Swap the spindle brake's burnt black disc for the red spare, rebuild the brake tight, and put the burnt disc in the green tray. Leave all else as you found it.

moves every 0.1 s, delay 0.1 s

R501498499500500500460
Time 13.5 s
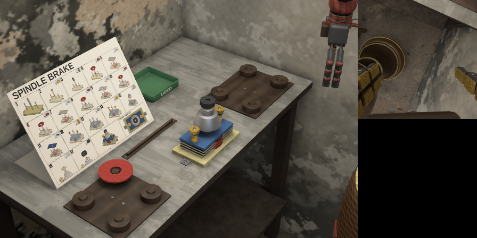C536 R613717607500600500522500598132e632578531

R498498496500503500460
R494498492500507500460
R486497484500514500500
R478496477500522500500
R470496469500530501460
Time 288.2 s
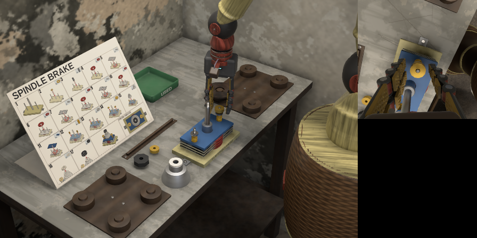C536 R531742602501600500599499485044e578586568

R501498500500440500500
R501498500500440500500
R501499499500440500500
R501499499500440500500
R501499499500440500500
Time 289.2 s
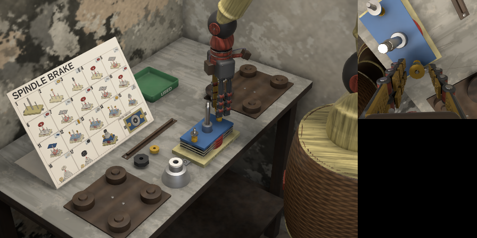C536 R531742602501600500452500588044e578586568

R501498499500440500500
R501498499500440500500
R501498500500440501500
R501499500500440501474
R501499499500440500500
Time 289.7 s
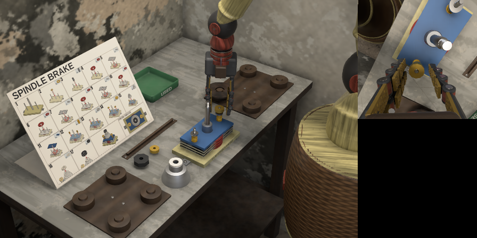C536 R531742602500600500400500495044e578586568

R501498499500444500500
R500498500500465500500
R501499500500487500500
R501499499
hold
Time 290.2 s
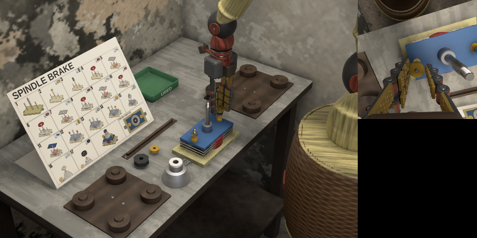C536 R531742602501600500423500436029e578586568

hold
hold
R500498499500525500500
R500498499500550500500
R500498499501560500500
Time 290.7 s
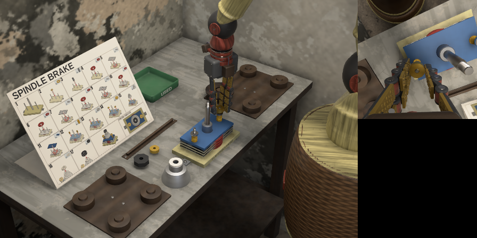C536 R531742602501600500410500456027e578586568

R500498499501561500500
R500498499500561500500
R500498499500561501500
R500498499500561501500
R500498499500561500500
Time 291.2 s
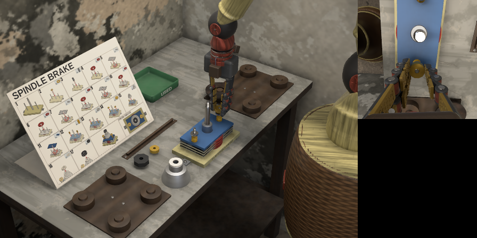C536 R531743602500600500421500561027e578586568

R500498499500561500500
R500498499500561501500
R500498499500561501500
R499498499500561501500
R499498499500561501500
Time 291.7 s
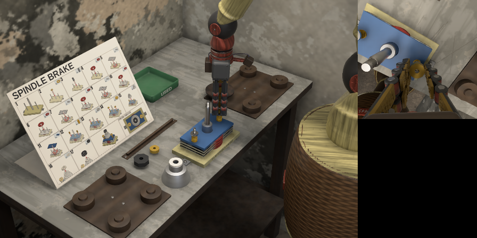C536 R531743602501600500519500598027e578586568

R499498499500561501500
R499498499500561501500
R499498499500561501500
R499498499501561501500
R499498499501561501500
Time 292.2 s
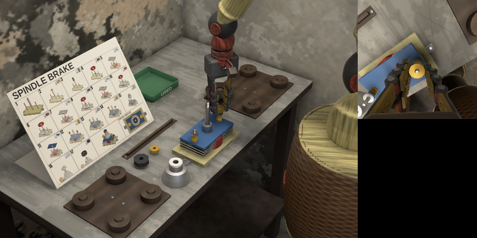C536 R531743602501600500599499516027e578586568

R499498499500561501500
R499498500500561501500
R499498500500561501500
R499498500500561501500
R499498500501561500500
